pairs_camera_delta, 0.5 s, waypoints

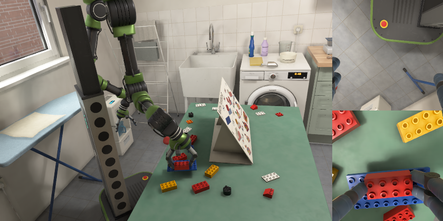R 68 229 1067, 10 88 46, -99 6 10, 57, tips 0 -35 144, 12 39 146, -12 39 146. L -301 122 1868, 14 88 45, -88 33 -35, 126, tips 0 75 145, 12 -74 147, -12 -74 147. Base. Camera 1627, -11 -89 -44

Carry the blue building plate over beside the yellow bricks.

R: position x=+2 y=+35 z=+10 rotation rx=-0.6 ry=+5.0 rz=+2.8 grip=-15 thumb thumb_x=+0 thumb_y=+27 thumb_z=-7 index index_x=+0 index_y=-26 index_z=-5 middle middle_x=+0 middle_y=-25 middle_z=-5 | L: position x=+0 y=+0 z=+0 index index_x=+0 index_y=+0 index_z=+0 middle middle_x=+0 middle_y=+0 middle_z=+0 | base forward=+0 left=+0 turn_left=+0.0
